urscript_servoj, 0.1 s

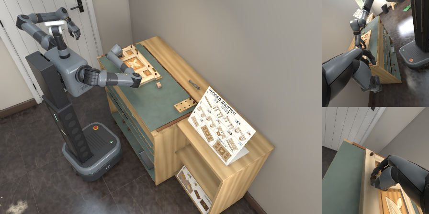R joints 56 36 -70 111 39 -58 39, 518 96 883, 6 3 -100, 63 77 6, 0, tips 17 36 123, 25 59 125, 6 45 63, -14 43 56. L joints 67 123 -94 99 -30 75 71, 368 452 1004, 0 0 -100, -17 99 0, 20, tips 17 -21 107, 26 -72 109, 6 -44 75, -13 -40 67. Torso joints 628. Base. Camera -488 -1356 2294, 47 45 -76, 69 -73 0
servoj([0.9720, 0.6234, -1.2156, 1.9374, 0.6731, -1.0102, 0.6721]) # right
rq_move(255) # right
set_thumb([0.017, 0.036, 0.123]) # right
set_index([0.025, 0.059, 0.125]) # right
set_middle([0.006, 0.045, 0.063]) # right
set_ring([-0.014, 0.043, 0.056]) # right
servoj([1.1686, 2.1534, -1.6338, 1.7261, -0.5319, 1.3174, 1.2420]) # left
rq_move(201) # left
set_thumb([0.017, -0.021, 0.107]) # left
set_index([0.026, -0.072, 0.109]) # left
set_middle([0.006, -0.044, 0.075]) # left
set_ring([-0.013, -0.040, 0.067]) # left
set_torso([0.628])
set_base([0.000, 0.000, 0.0000])

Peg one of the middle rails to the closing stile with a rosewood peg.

servoj([0.9702, 0.6234, -1.2170, 1.9356, 0.6707, -1.0084, 0.6717]) # right
rq_move(230) # right
set_thumb([0.017, 0.026, 0.123]) # right
set_index([0.025, 0.065, 0.124]) # right
set_middle([0.006, 0.044, 0.067]) # right
set_ring([-0.014, 0.041, 0.060]) # right
servoj([1.1688, 2.1525, -1.6333, 1.7252, -0.5321, 1.3178, 1.2428]) # left
rq_move(202) # left
set_index([0.026, -0.071, 0.109]) # left
set_middle([0.006, -0.043, 0.074]) # left
set_ring([-0.013, -0.041, 0.067]) # left
set_base([0.000, 0.000, 0.0003])
